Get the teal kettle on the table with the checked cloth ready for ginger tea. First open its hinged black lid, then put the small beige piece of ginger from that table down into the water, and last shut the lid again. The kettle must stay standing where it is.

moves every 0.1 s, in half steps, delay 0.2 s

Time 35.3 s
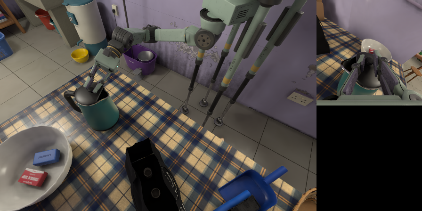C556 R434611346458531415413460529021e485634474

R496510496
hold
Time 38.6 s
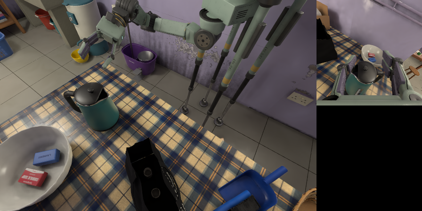C556 R443585355458532415412462529069e484617479

done
